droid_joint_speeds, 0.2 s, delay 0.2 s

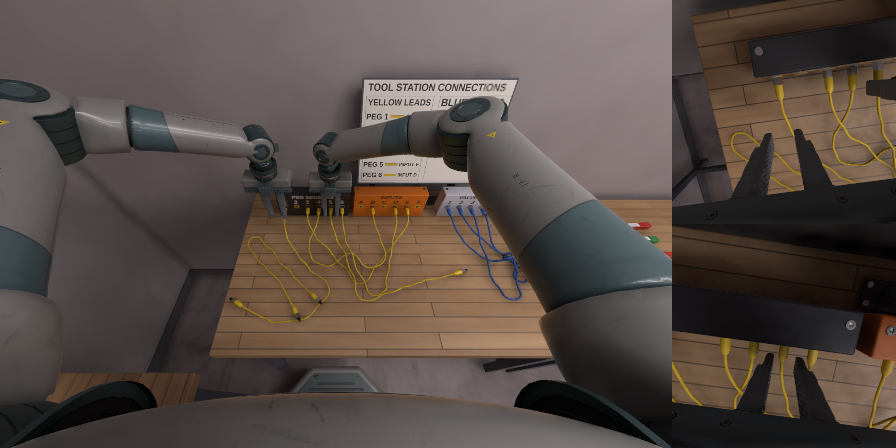R joints 89 4 -118 68 100 -64 63, 675 18 69, 0 0 -100, -1 -100 0, 29. L joints 96 32 -118 96 93 -65 62, 625 190 118, 0 0 -100, 0 -100 0, 30. Torso joints 833. Base. Head 0 52. Camera 134 2 701, 61 0 -79, 0 -100 0

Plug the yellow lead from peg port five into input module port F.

[0.14, 0.54, -0.16, 0.69, -0.20, 0.13, 0.92, 0.77, -0.01, 0.00, 0.00, -0.01, 0.00, 0.00, -0.01, 0.76, 0.001, 0.000, 0.000, 0.00, 0.00, 0.00]
